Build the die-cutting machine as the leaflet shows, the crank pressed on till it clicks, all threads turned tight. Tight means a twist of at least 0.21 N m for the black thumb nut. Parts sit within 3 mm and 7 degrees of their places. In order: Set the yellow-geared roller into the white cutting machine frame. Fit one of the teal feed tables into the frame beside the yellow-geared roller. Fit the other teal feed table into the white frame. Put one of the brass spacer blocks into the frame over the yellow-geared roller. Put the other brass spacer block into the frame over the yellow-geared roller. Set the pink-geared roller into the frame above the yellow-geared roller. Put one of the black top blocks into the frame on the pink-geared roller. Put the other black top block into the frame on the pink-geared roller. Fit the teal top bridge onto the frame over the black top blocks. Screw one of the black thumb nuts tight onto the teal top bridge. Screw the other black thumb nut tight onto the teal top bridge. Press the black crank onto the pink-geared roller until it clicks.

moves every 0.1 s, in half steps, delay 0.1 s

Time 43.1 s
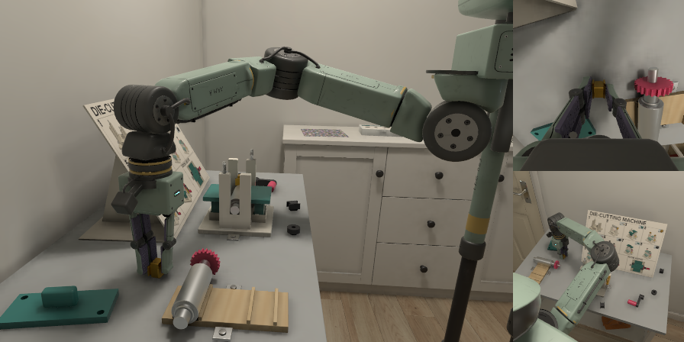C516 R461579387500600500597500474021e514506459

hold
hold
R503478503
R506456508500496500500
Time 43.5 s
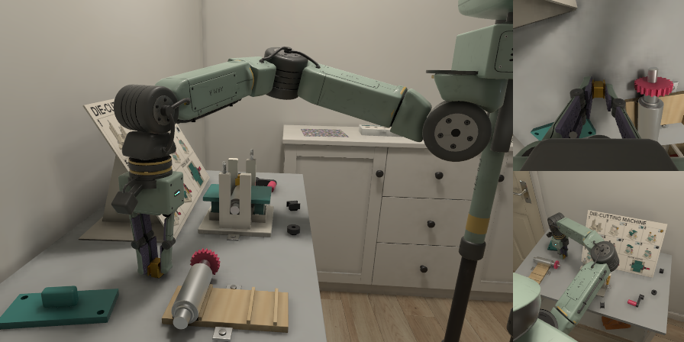C516 R461579387500600500597500474020e515505459

R515446525500474500500
R525448538500450500500
R535444548501438499500
R538440553501432499500
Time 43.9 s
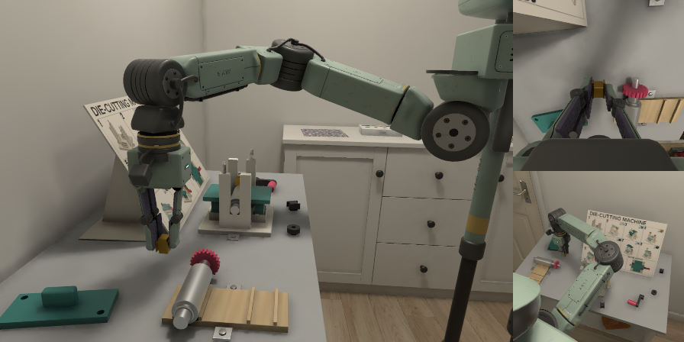C516 R465567393499600500600501500020e520500467

R538438556501432499500
R540438557500432497500
R540436557500430497500
R538438556501432499500
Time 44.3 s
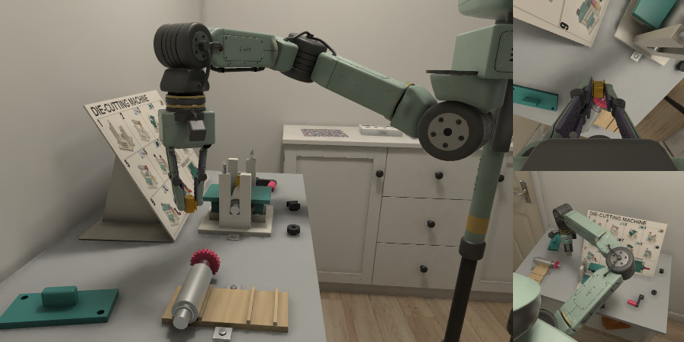C516 R474553406500600500587500550020e530497479

R540438555501432499500
R540438555501430499500
R537446552501432499500
R532454548501432499500
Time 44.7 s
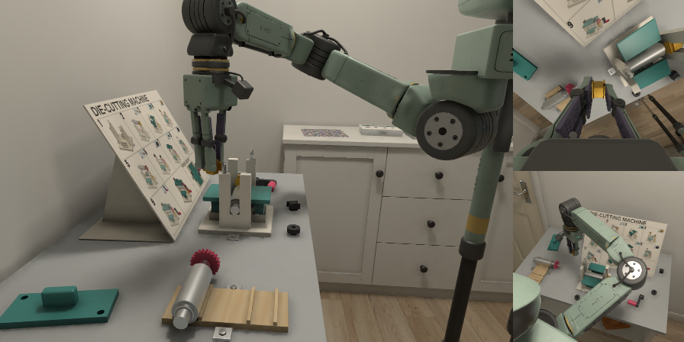C516 R484538419499600500545500589020e539496488

R529472542501436499500
R526492537500446500500
R520524529499470499500
R512550519500492497500e517524523
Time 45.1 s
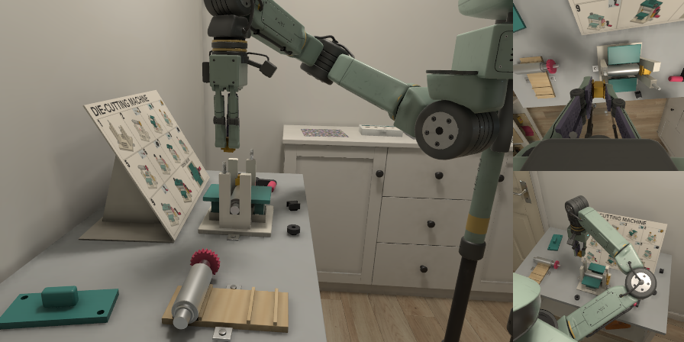C516 R489535426499600500509500600020e544501495

R506548508e512510514
R501530501e510498507
R500516500e509490502
R500510500e510484501
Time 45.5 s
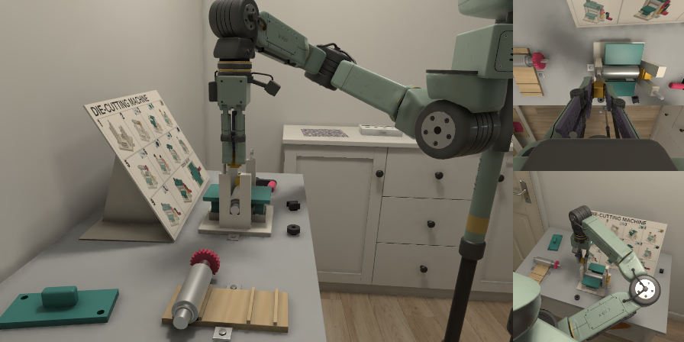C516 R490544428500600500508500600020e546502497

hold
hold
hold
hold
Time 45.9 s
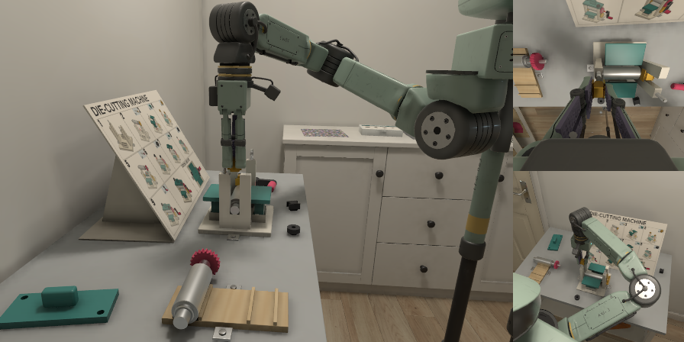C516 R490545428500600500508500600020e547500497

hold
R500506500500498500500
R499512501
R499518501
R500520500
R501530499
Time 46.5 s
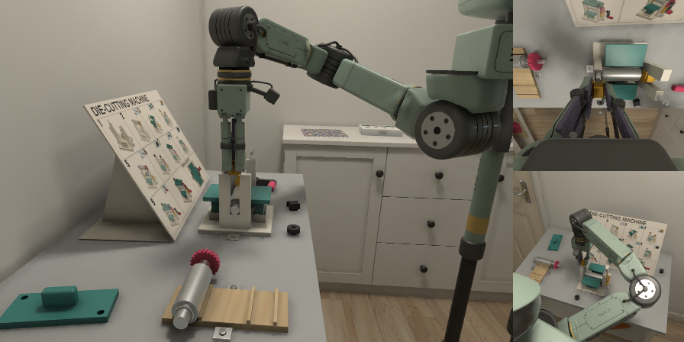C516 R490548428500600500507500600020e546502497

R500538500
R500542500
R500544500
R500538500
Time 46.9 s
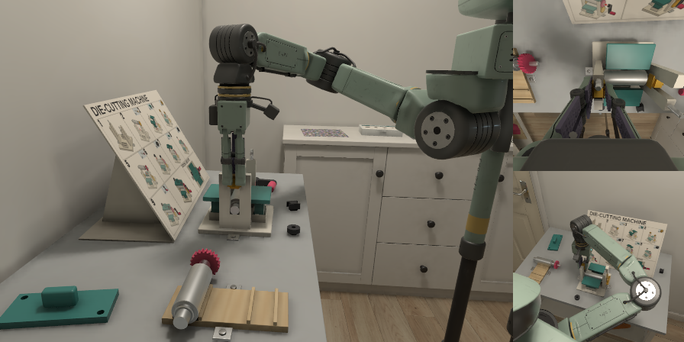C516 R490557428500600500507500600020e546507498

R500532500
R500522500
R500514500
hold
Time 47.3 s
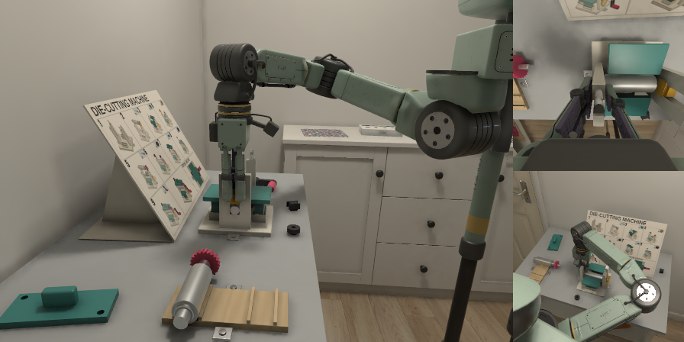C516 R490563428500600500507500600020e546509499

hold
R500502500
hold
R500502500500500500510
R500502500500500500509
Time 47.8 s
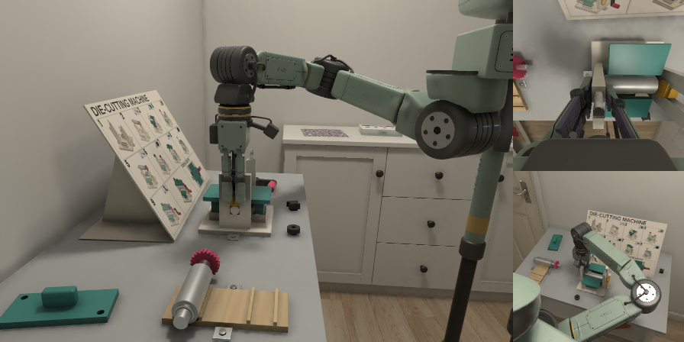C516 R490563428500600500507500600022e546509499

hold
hold
R500488500
R500468500
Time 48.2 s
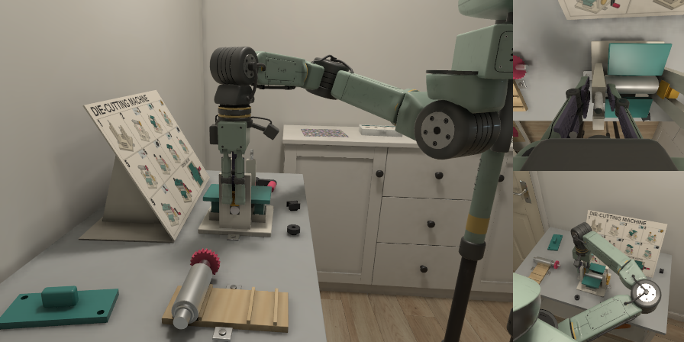C516 R490563428500600500507500600030e546509499

R500450500
R500438500
R500432500
R501432499
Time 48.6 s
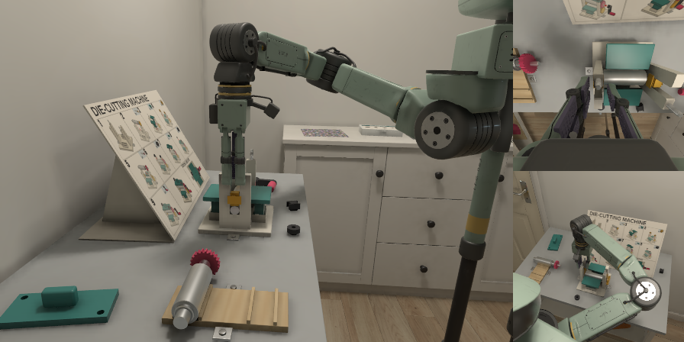C516 R490550428500600500507500600030e546503498

R500434492500500500537
R496438480
R494454471500510500500
R492476461500530500500
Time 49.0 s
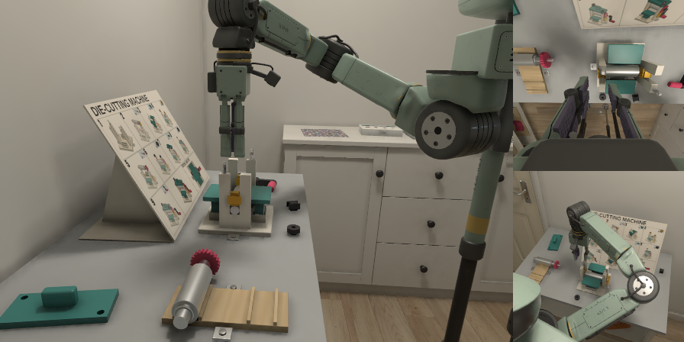C516 R489536423500600500513500599045e544496493

R490500448500548500500e480464463
R488520433500558500500e462484458
R487534421500564500500e447506455
R484542413500566500500e445506448
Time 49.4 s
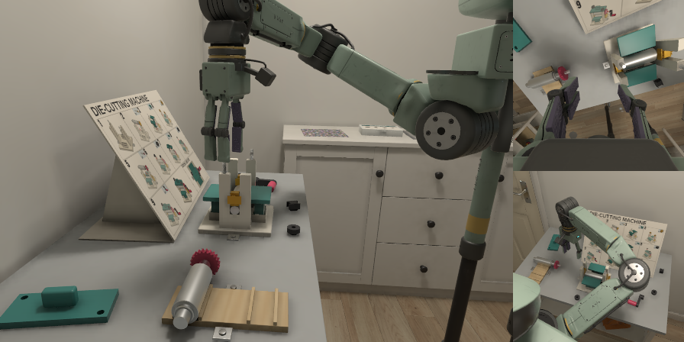C516 R487540410500600500550500587067e536493484

R484544410500568500500e442518442
R485544409499568501500e444518439
R484544410499566501500e446524438
R484544410499566501500e447530433
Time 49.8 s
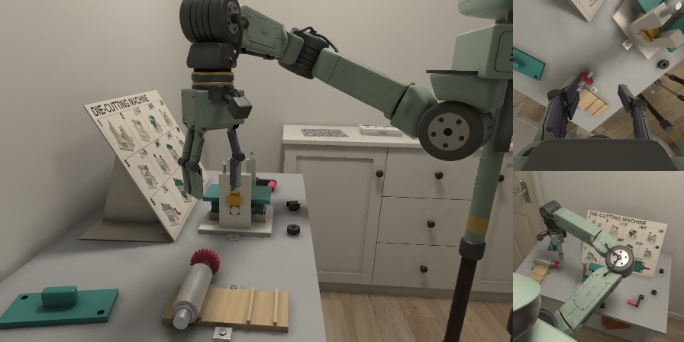C516 R483550390500600500586499551067e523496470

R485546409500566500500e455520427
R485546409499566501500e462508423
R487538421499558501500
R490530442499546501500
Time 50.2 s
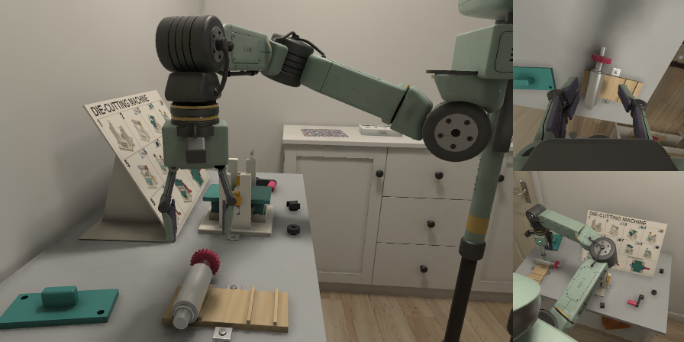C516 R480559371501600501600499505067e515499454

R493526466499528501500
R498522485499510501500
R500518494
R500512497
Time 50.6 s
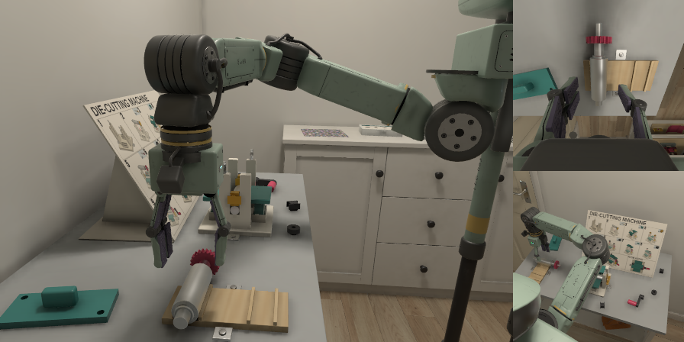C516 R479564366500600501600500492067e513501450

R500506500
hold
hold
hold
R500520500
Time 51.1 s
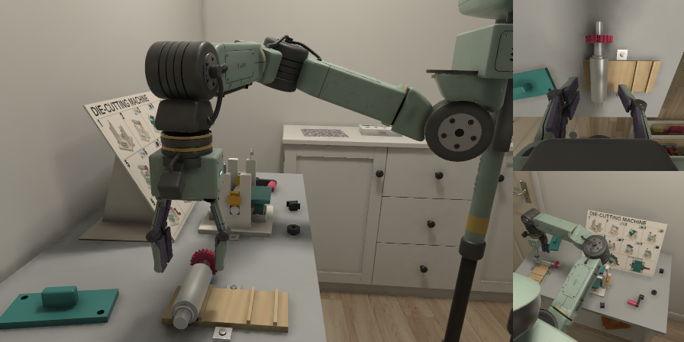C516 R479565366500600500600500493067e513501450

R500540500
R501548501
R503542500500500500460
R503530500
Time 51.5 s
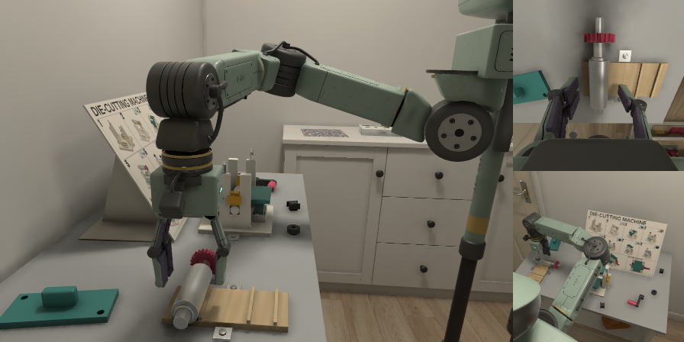C516 R479573366500600500600500493067e511505450

R500520500
hold
R500502500
hold
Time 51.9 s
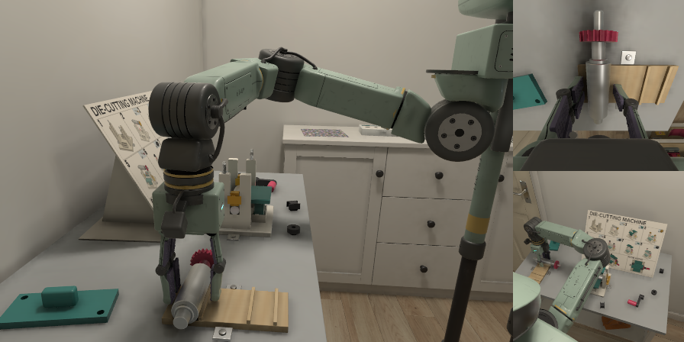C516 R480577366500600500600500493041e511507450

hold
hold
hold
hold
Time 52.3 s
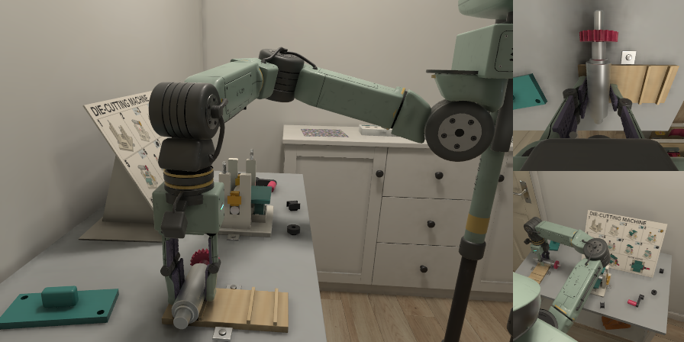C516 R479577366500600500600500493036e511507450

hold
hold
R500480500
R500454500
R500422500
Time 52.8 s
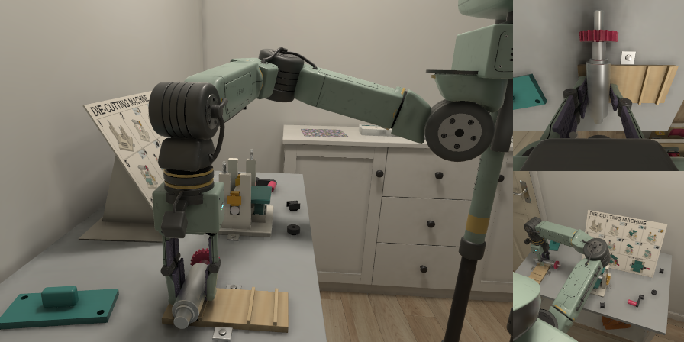C516 R479575366501600500600499493036e512505450

R500396500
R500386500
R502390507e511472499
R504402528e511490521
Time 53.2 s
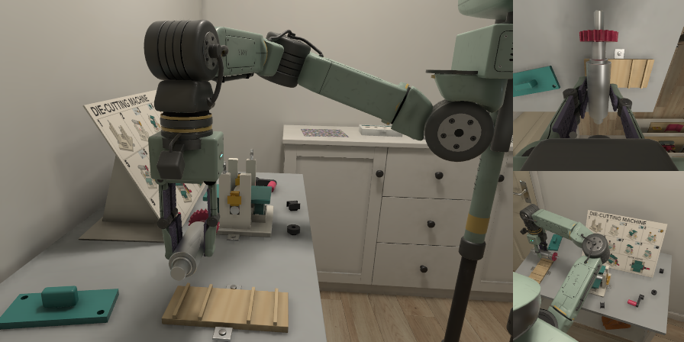C516 R480554366500600500600500493036e514497450

R509414553500502500500
R511440577
R515464594
R514480601
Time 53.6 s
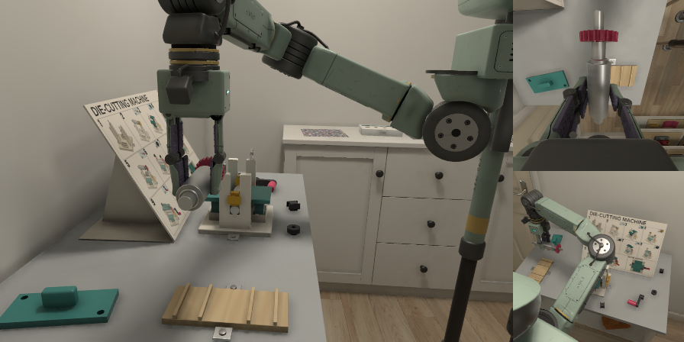C516 R482539380500600500600500492036e521494463

R515486603
R517488604
R517488604
R516488605
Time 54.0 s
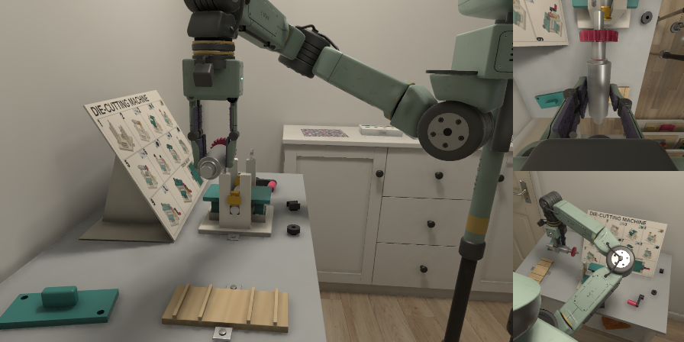C516 R485536402500600500600500492036e532495481

R514488601e563498565
R515488600e565498559
R517490601e564506555
R515498603e562518553
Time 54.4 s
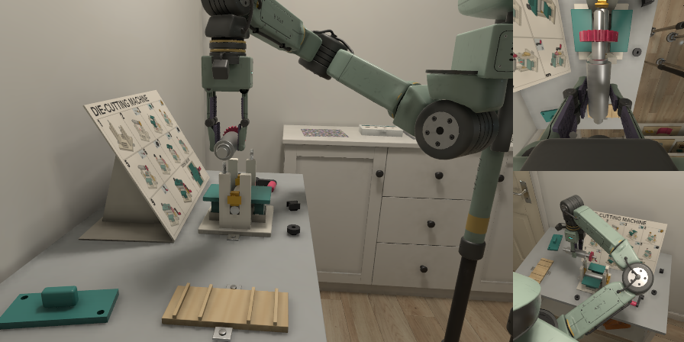C516 R489535425500600500600500492036e546496494

R513510593e556524548
R509530565e540526536
R505542534e521526522
R502538513e509518511
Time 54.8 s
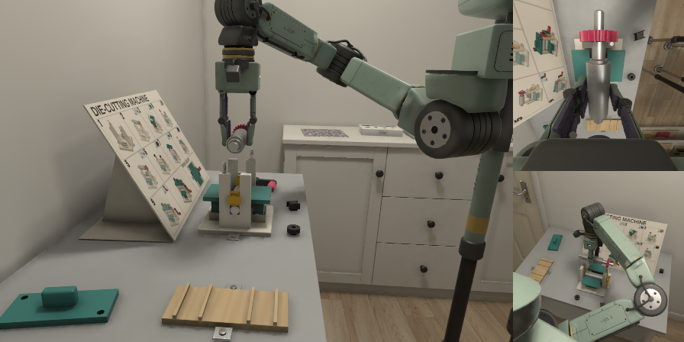C516 R491540442500600499600500492036e555503503

R500522503
R501508499
R501502499
R500498500
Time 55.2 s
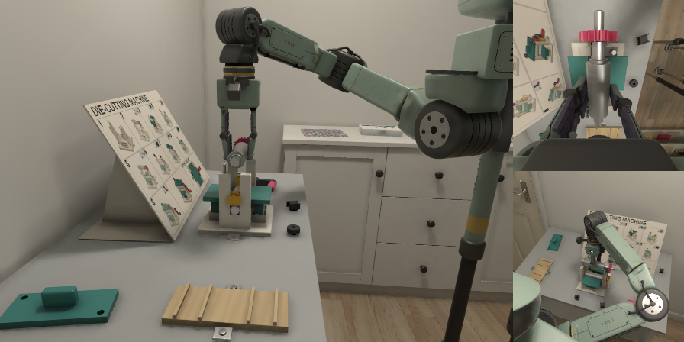C516 R492546443500600500600500492036e556505503

hold
hold
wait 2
R500500500
R500508500
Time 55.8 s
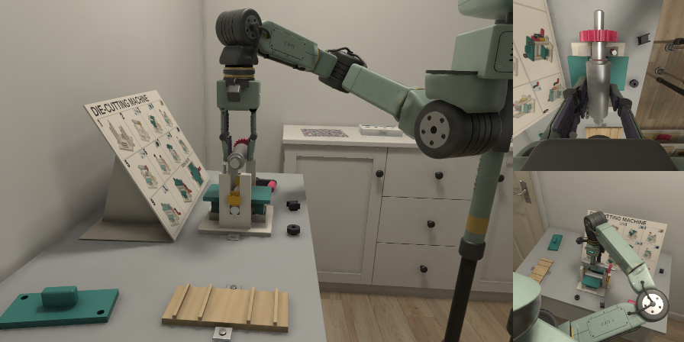C516 R491546443500600500600500492036e555505504

R500514500
R501516499
R501524499
R500530500501500501500
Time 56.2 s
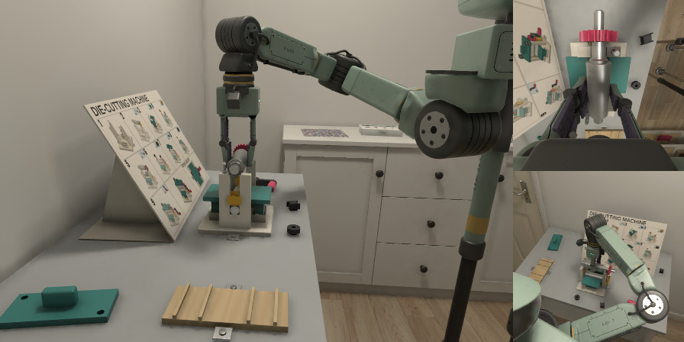C516 R491551443500600500600500492036e555507504

R500530500
R501524501
R500514500
R500506500
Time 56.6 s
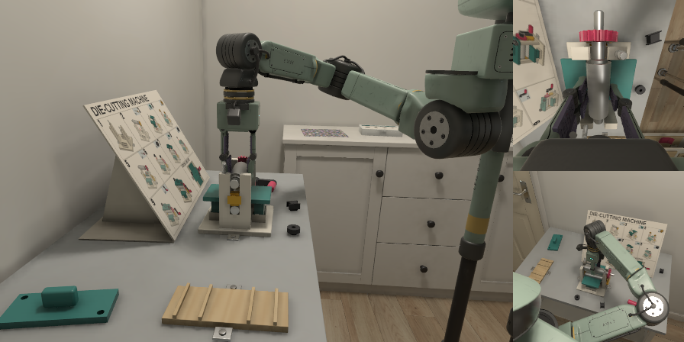C516 R491558443500600500600500492036e556510505

R501500499
hold
hold
hold
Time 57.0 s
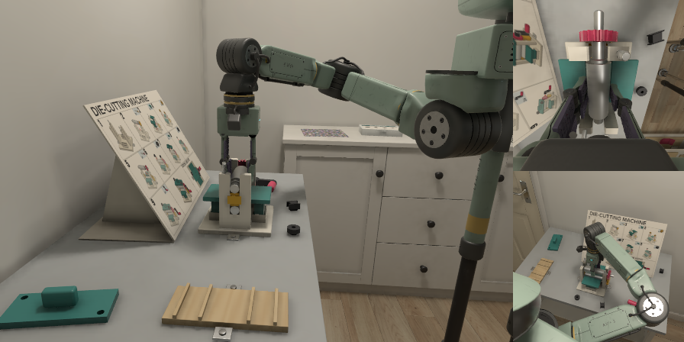C516 R491559443500600501600500492036e555511505

R500500500500500500515
hold
hold
hold
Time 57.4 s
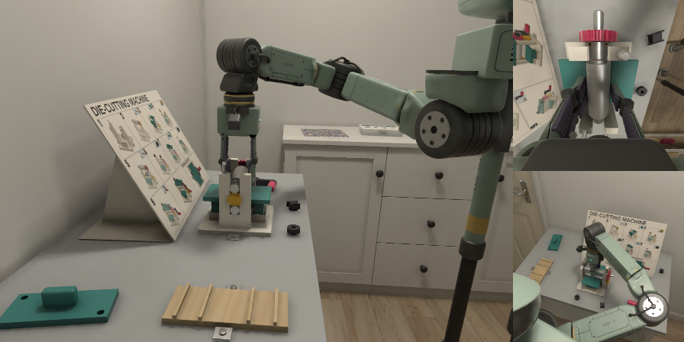C516 R491559443500600501600500492048e555511505

hold
hold
R500488500
R500468500
